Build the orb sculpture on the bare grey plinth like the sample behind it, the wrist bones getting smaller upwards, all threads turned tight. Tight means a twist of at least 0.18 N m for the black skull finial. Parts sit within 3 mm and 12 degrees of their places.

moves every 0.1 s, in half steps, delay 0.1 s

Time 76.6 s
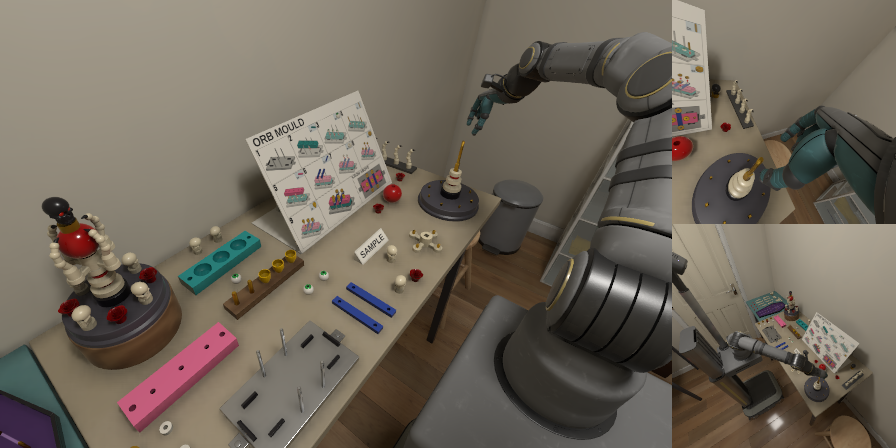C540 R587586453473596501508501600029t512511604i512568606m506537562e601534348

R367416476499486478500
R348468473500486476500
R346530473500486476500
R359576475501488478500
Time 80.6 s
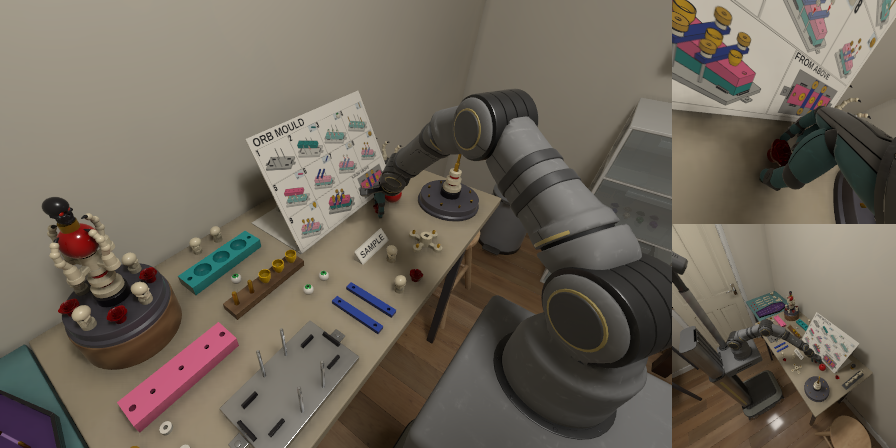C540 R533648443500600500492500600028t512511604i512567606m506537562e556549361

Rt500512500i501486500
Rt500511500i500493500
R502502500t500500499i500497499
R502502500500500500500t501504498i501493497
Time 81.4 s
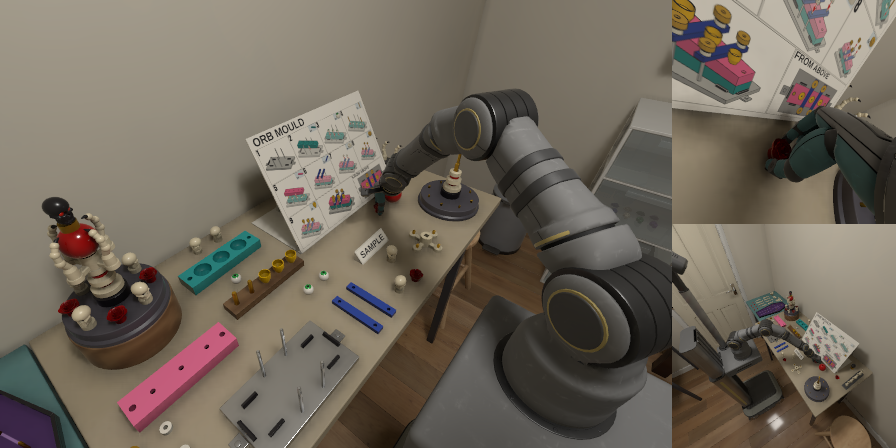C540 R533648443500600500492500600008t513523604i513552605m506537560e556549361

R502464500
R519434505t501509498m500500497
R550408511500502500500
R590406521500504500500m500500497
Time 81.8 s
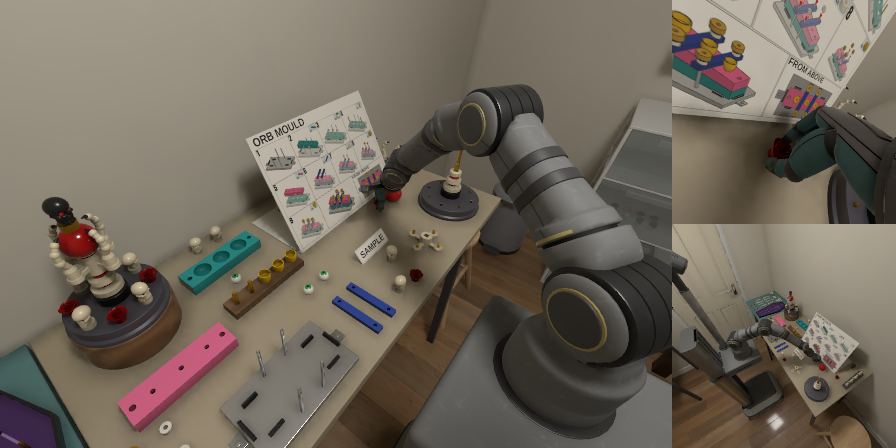C540 R533644443500600500492500600007t513525604i513552605m506537557e558547360

R628422529500506500500
R647456534500506500500
R649492534500506500500m500501498
R630518529500506500500
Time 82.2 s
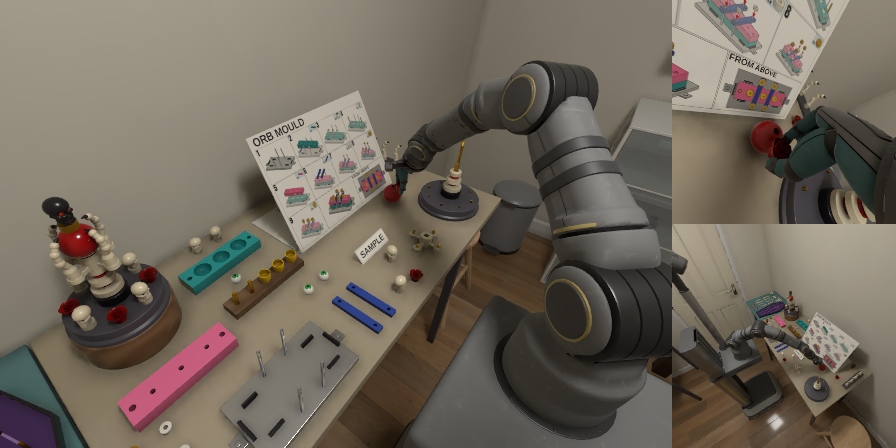C540 R550631447500600500494500600008t513525604i513552605m506537554e572540359

R598532521
R563530515
R533518507500502500500
R513508504
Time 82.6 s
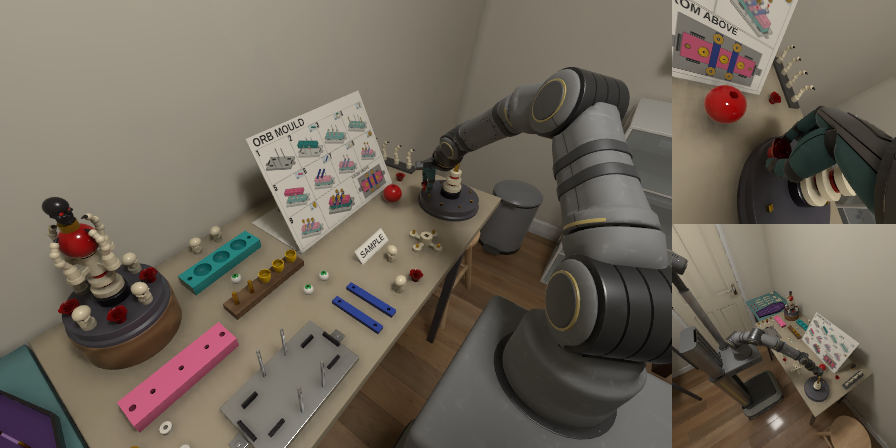C540 R568634451500600500497500600008t513525604i513552605m506538553e583544361

Re508504501
hold
hold
hold
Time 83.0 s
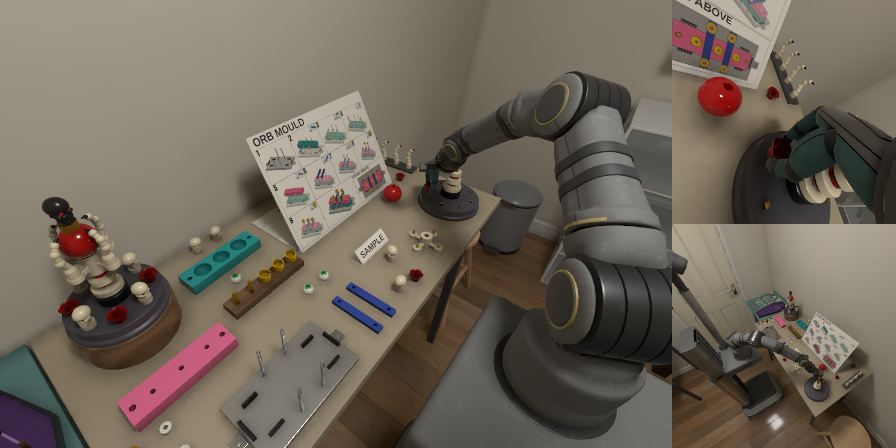C540 R569636451500600500497500600008t513525604i513552605m506538553e584545361

hold
R504500499502500498500
R506502501503500495500
R506508501
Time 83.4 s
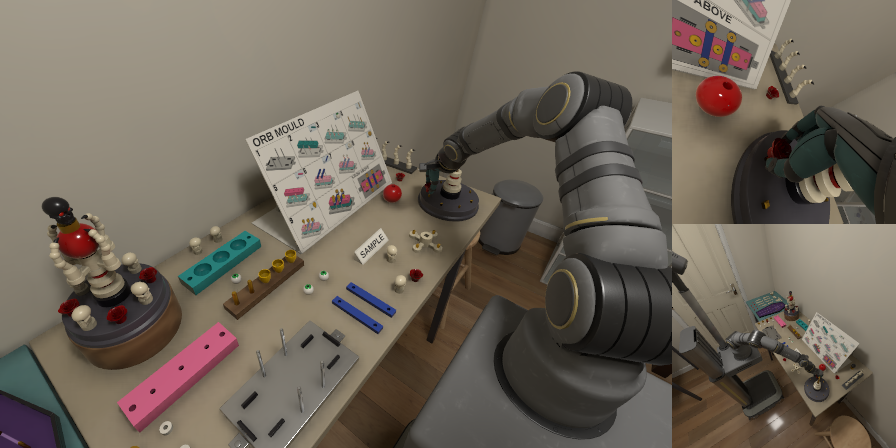C540 R570636451500600500497500600008t513525604i513552605m506538553e585545361

R504518501501500496500
R502524500
R500524500
R500516500
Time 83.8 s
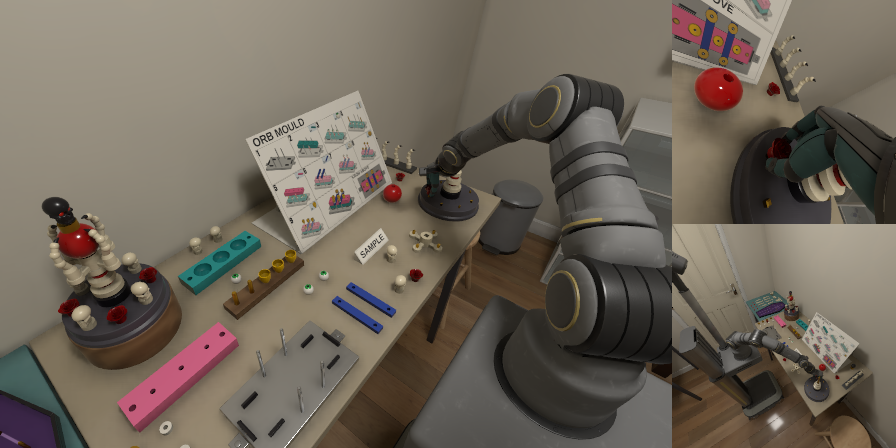C540 R570638452502600501497499600008t513525604i513552605m506538553e583545362

hold
hold
hold
hold
Rt501504499i500496499
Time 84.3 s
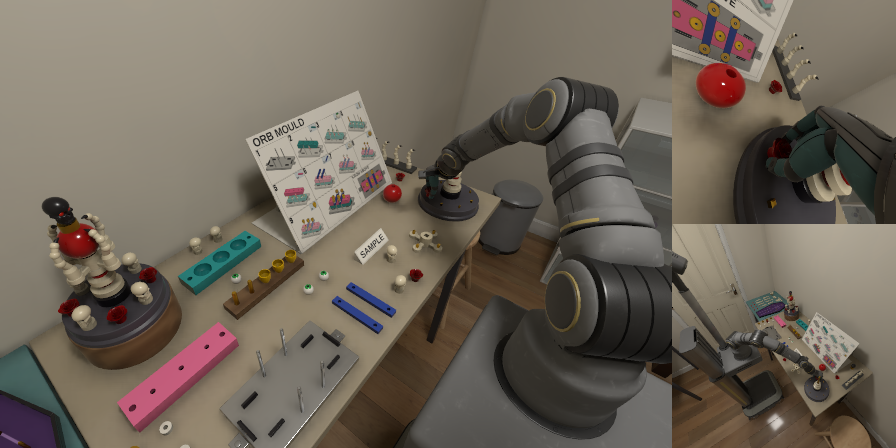C540 R570640452502600501497499600007t513525604i513552605m506538553e582547363

Rt499500500i500499500
Rt500499500i500501500
Rt500498500i501502500
Rt500498500i500502500
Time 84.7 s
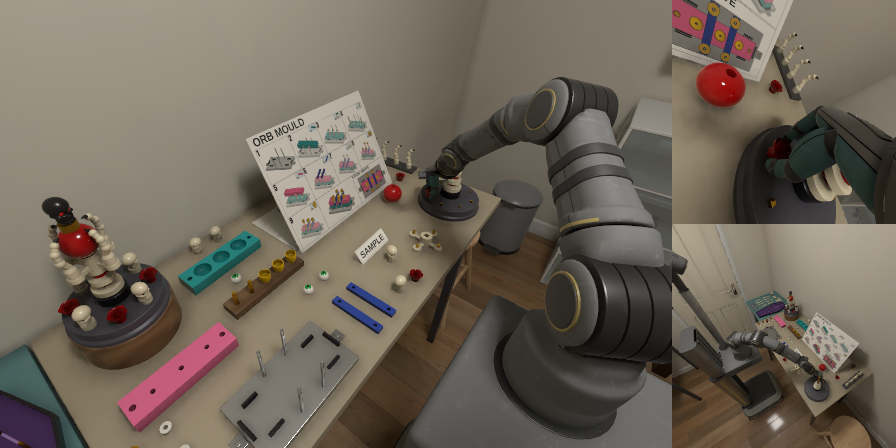C540 R570640452503600501497499600010t513523604i513553605m506538553e582547363

Rt500497500i500503500
Rt500492500i500509500m500499503
Rt500489500i500512500m500500505
Rt500491500
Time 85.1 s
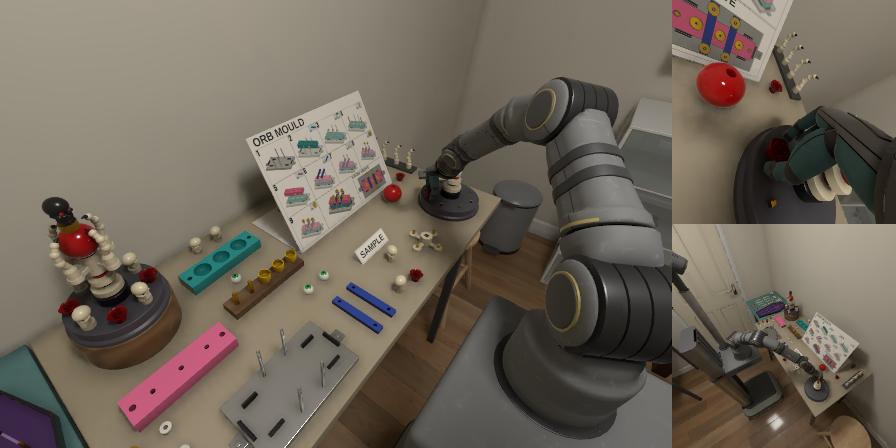C540 R570640452503600501497499600017t513518604i513559605m506537554e582547363

Ri499506500m499500505
Rm499499504
Rm500499504
R498488498
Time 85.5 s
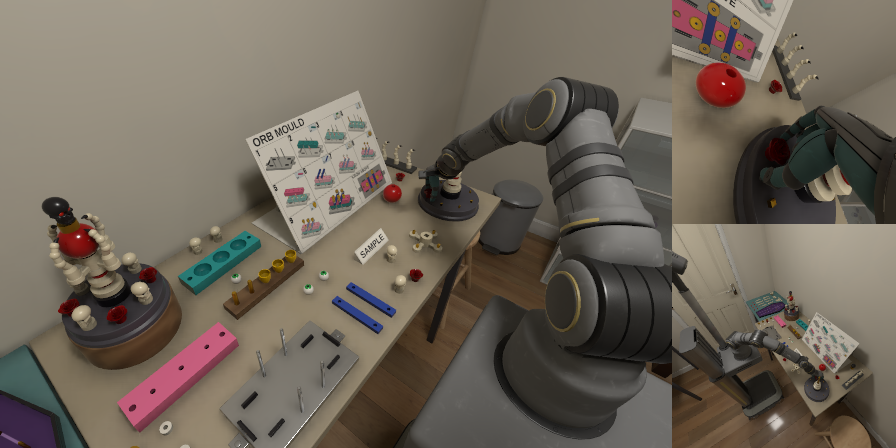C540 R570640452503600501497499600028t513511604i513567605m505537560e582547363

R498464498
R485440480500498500500m500500501
R464422453500496500500
R437416419500492500500
